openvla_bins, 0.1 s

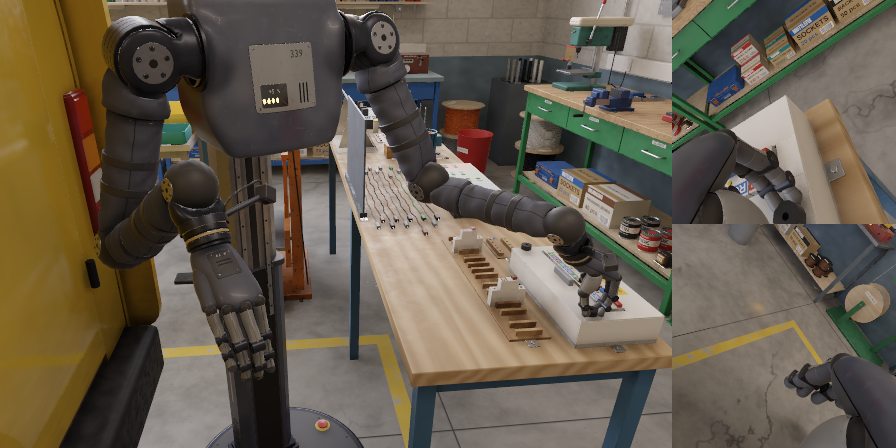R -123 160 673, 0 91 41, 56 34 -75, 96, tips 15 -12 123, 21 106 124, 4 106 125, -13 107 122, -28 104 102. L 526 175 1012, 0 91 42, -96 12 -26, 16, tips 17 -30 124, 24 -60 125, 5 -62 125, -10 -40 63, -21 -39 57. Base. Camera 664, 0 -91 -41

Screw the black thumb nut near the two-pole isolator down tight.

128 128 128 128 128 128 255 128 128 128 128 128 128 128 128 128 128 128 128 128 128 128 129 128 128 127 164 143 1 127 127 127 128 128 128 128 128 128 128 128 127 128 128 127 128 128 128
